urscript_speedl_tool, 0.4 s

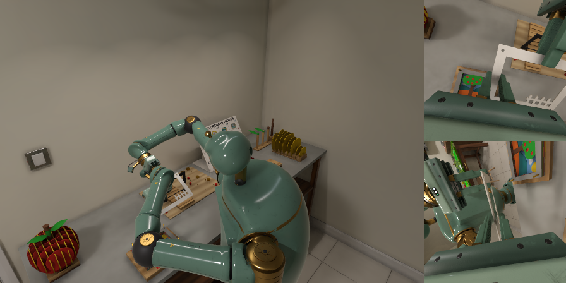R -249 677 980, 60 53 -59, -33 84 42, 18. L -268 709 885, -33 85 42, 73 -5 69, 17. Base. Camera 952, -1 44 90, 100 2 0

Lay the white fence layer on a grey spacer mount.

speedl(in_tool([-0.007, 0.004, -0.063, -0.03, 0.01, 0.00]), a=5) # right
rq_move(212) # right
speedl(in_tool([-0.005, -0.007, 0.004, 0.00, -0.03, 0.00]), a=5) # left
rq_move(255) # left
set_base([0.000, 0.000, 0.000])
